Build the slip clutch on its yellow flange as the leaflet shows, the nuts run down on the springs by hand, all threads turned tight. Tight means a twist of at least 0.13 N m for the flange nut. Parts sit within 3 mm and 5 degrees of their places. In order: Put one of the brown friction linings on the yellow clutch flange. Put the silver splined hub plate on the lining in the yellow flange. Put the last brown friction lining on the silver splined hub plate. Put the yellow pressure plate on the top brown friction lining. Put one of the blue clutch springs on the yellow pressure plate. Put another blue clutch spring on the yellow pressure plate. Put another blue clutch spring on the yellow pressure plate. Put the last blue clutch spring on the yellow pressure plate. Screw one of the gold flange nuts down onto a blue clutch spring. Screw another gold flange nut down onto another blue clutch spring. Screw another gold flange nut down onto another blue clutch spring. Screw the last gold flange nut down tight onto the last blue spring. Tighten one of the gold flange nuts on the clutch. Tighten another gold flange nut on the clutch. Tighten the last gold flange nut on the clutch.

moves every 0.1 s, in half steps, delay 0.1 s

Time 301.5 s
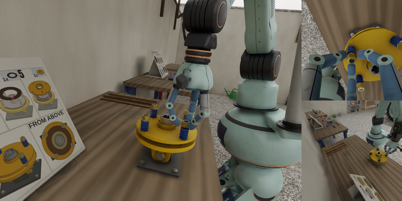C517 R527544356500600500430500571024t500480646i518511647m483510646e570424406

R500500498500386498500
R500500500500386500500
R500500500500386500500
R500500500500386498500
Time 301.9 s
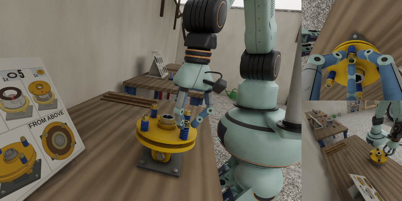C517 R527544356500600500402500481024t500480646i518511647m483510646e571424406

R500500500500386498500
R500500500500386498500
R500500500500386500500
R500500500500386500500
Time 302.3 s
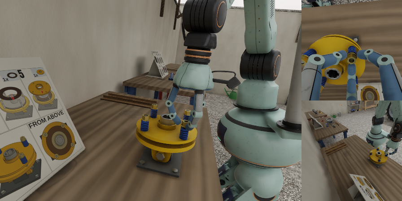C517 R527544356500600500441500419024t500480646i518511647m483510646e570424406

R500500500500384498500
R500500500500384498500
R500500500500384500500
R500500500500386500500
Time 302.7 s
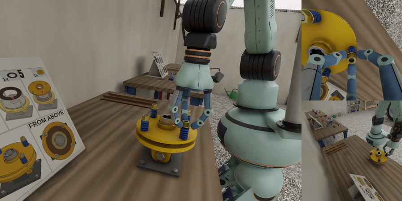C517 R527544356500600500525500403024t500480646i518511647m483510646e570424406

R500500500500384498500
R500500500500384498500
R500500500498386500500
R500500500498386500500
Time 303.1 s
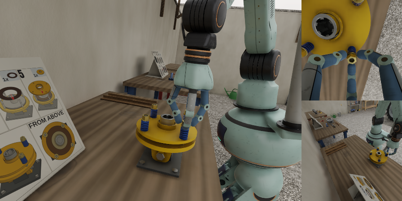C517 R527544356500600500590500457024t500480646i518511647m483510646e570424406

R500500500500392500500
R500500500500434500500
R500500500500476500500
hold
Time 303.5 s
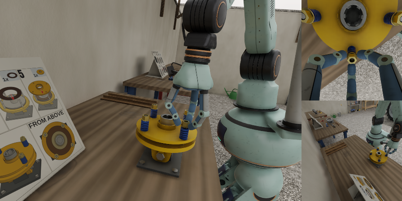C517 R527544356500600500600500507024t500480646i518511647m483510646e571424406

hold
Rt500504501i495497500m503498501
hold
Rt500504500m504498500
Ri497498499
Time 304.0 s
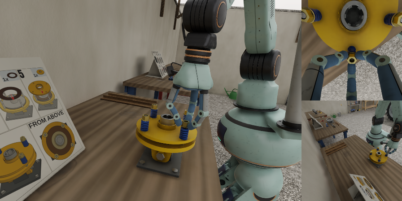C517 R527544356500600500600500507016t500484647i514508647m486508647e571424406

Rt500505498i493496497m507497497
Rt500508496i490494494m510495494
R500500500500506500500t500506497i492495495m508496496
R500500500500544500500t500506497i491494495m508495496
R500500500500586500500i491495495
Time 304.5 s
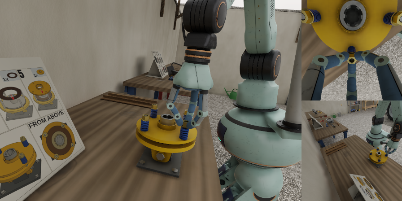C517 R527544356500600500600500493013t500486646i513507646m488508646e570424406

R500500500500604500500t500507497i490495495
R500500500500606500500t500508496i488495494m509494495
R500500500502608500500t500509496i487494493m510493494
R500500500502608500500m511492494
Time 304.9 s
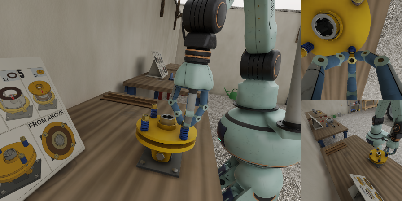C517 R527544356500600500556500417012t500486646i512507646m488507646e570424406

R500500500500606502500
R500500500500606502500
R500500500500606500500
R500500500500608500500
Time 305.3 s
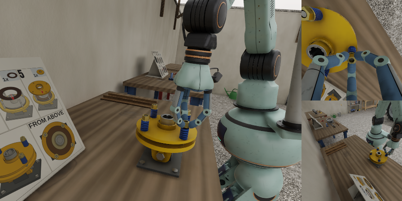C517 R527544356500600500488500401012t500486646i512507646m488507646e570424406

R500500500500606500500
R500500500500606500500
R500500500500608500500
R500500500500606500500
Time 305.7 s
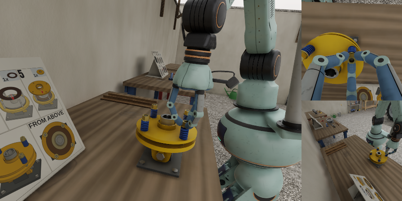C517 R527544356500600500414500448012t500486646i512507646m488507646e570424406

R500500500500608500500
R500500500502608502500
R500500500502606502500
R500500500500608500500
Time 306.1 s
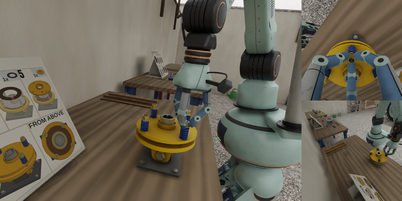C517 R527544356500600501402500518012t500486646i512507646m488507646e570424406

R500500500500606500500t500510495m511493493
R500500500500608502500
R500500500500608502500
R500500500500608500500
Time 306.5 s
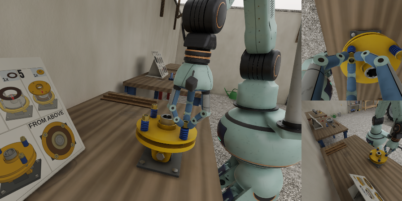C517 R527544356500600500445500584012t500486646i512507646m488507646e570424406

R500500500500606500500
R500500498500608502500
R500500498500606502500
R500500500500600500500
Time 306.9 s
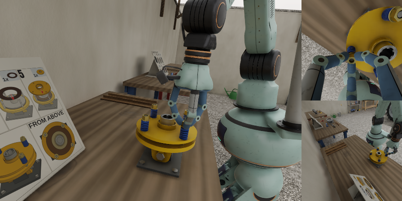C517 R527544356500600500523500597012t500486646i512507646m488507646e570424406

R500500500500562500500
hold
Rt500508496i491495495m509494495
R500500500500500500500t500506497i493496497m507495496
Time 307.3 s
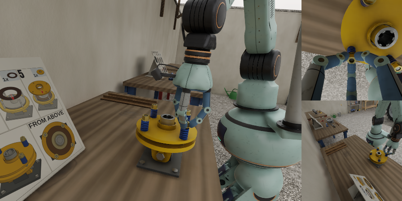C517 R527544356500600500548500587014t500485646i513508646m487507646e570424406

Rt500505498i495497498m505496497
Rt500502499i498499499m502499499
Rt500499500i501500500m499500500
Rt500497500i502501500m498501500
Rt500496500i503502500m497502500
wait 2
Rt500499500i502501500m498501500
R500500500500492500500t500499500
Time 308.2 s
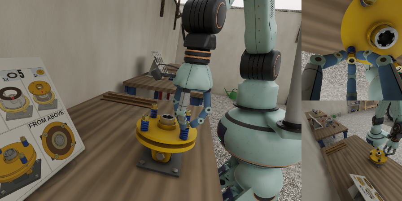C517 R527544356500600500548500587021t500481646i516509646m484509646e570424406

R500500500500452500500
R500500500500408500500t500499500
R500500500500390500500
R500500500500386498500i501500500
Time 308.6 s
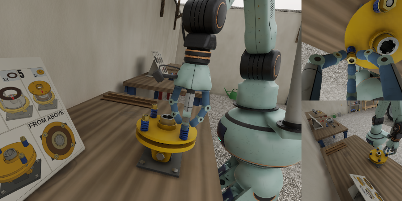C517 R527544356500600500503500600024t500480646i517510646m483510646e570424406

R500500500500386498500
R500500500500384500500
R500500500500384500500
R500500500500386498500
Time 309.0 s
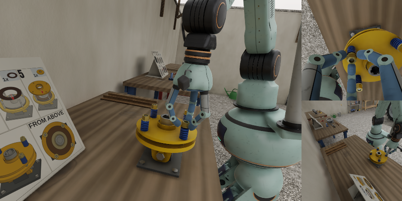C517 R528544356500600500419499559024t500480646i518510646m483510646e570424406

R500500500500384498500
R498500500498386498500
R500500500500386498500
R500500500500386500500
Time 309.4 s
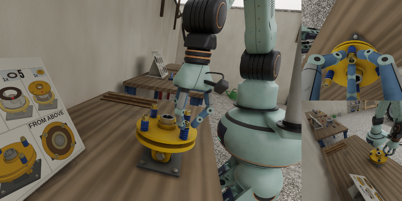C517 R527544356500600500403500476024t500480646i518510646m483510646e570424406

R500500498500386500500
R500500500500384500500
R500500500500386498500
R500500500500386498500
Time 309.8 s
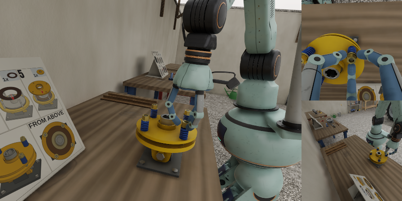C517 R527544356500600500447500415024t500480646i518510646m483510646e570424406

R500500500500386500500
R500500500500386500500
R500500500500384498500
R500500500500386498500
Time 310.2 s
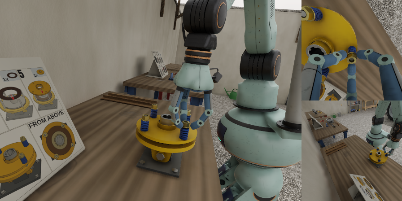C517 R527544356500600500531500405024t500480646i518510646m483510646e570424406

R500500500500386500500
R500500500500384500500
R500500500500384500500
R500500500500394498500
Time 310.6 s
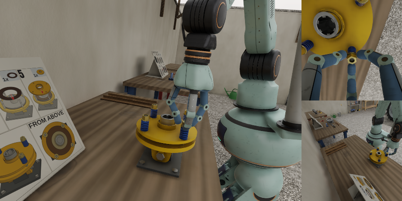C517 R527544356500600500593500462024t500480646i518510646m483510646e570424406

R500500500500434498500
R500500500500478500500
hold
hold
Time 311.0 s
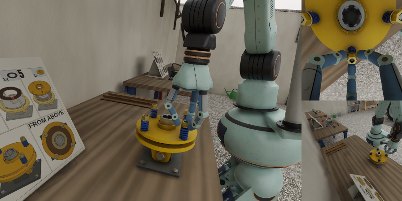C517 R527544356500600500600500502024t500480646i518510646m483510646e570424406

Rt500504500i496498500m503498500
hold
Rt500504500m503498500
Rt500504500i496498500m504498500
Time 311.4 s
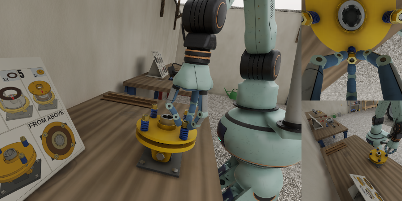C517 R527544356500600500600500501017t500484646i515508646m485508646e570424406

Rt500501499i498499499m502499499
Rt500505498i493496497m506497497
Rt500507497i491495495m509495495
hold
R500500500500526500500t500506497i491495495
R500500500500572500500t500506497
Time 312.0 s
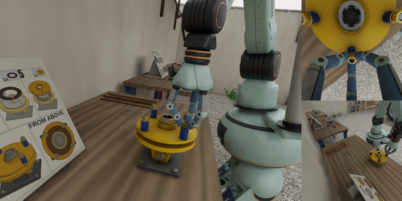C517 R527544356500600500600500494013t500486646i513507646m488507645e570424406

R500500500500604502500m508495496
R500498500500612502500t500507497i490494495m509494495
R500498500500614500500t500508496i488494493m510493494
R500500500500614500500t500509496i487494493m511493494
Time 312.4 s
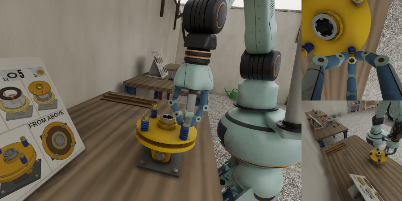C517 R527544356500600500564500423012t500486646i513507646m488507645e570424406

R500500500500616502500
R500498500500614502500
R500500500500614500500
R500500500500616500500
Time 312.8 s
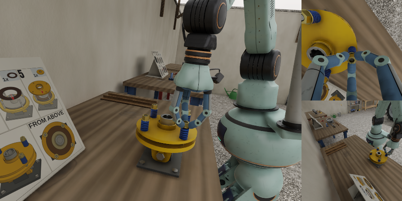C517 R527544356500600500482500402012t500486646i512507646m488507645e570424406

R500500500500616500500
R500500500500616500500
R500500500500614502500
R500500500500614502500
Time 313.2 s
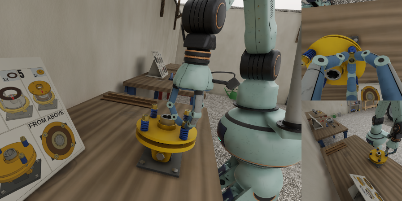C517 R527544356500600500413500451012t500486646i512507645m488507645e570424406

R500500500500614500500
R500500500500616500500
R500500500500616500500
R500500500500616500500
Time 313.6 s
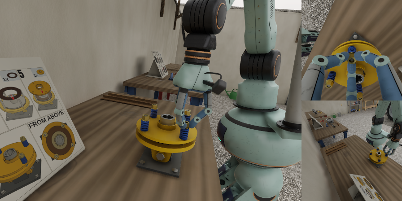C517 R527544356500600500406500535012t500486646i512507645m488507645e570424406

R500500500500614500500
R500500500502614502500
R500500500502614502500
R500500500500616500500
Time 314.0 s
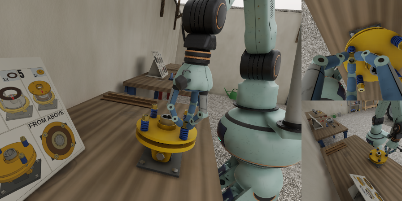C517 R528544356500600500466500594012t500486646i512507645m488507646e570424406

R500500500500616500500
R500500500500616502500
R500500500500590502500
R500500500500542500500
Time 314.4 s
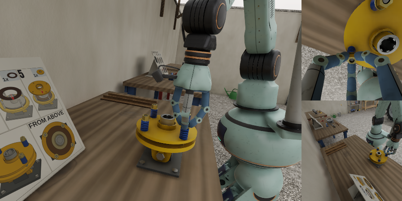C517 R528545356500600500544500590012t500486646i512507646m488507645e570424406

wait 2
Rt500507497i491495496m508494496
Rt500502499i497498499m503498499
Rt500499500i501501500m499501500
Rt500497500i503502500m497502500
Rt500497500
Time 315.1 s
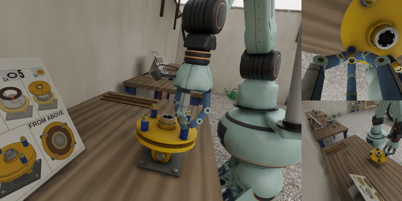C517 R527544356500600500548500588015t500485646i514508646m486508646e570424406

hold
Rt500498500i502501500m498501500
Rt500498500
R500500500500492500500t500498500
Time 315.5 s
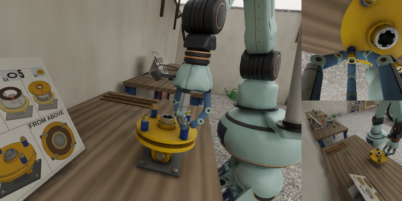C517 R527545356500600500548500588021t500481646i516509646m484509646e570424406

R500498500500452500500i501501501m499501501
R500498500500408500500
R500500500500390500500
R500502500500386498500
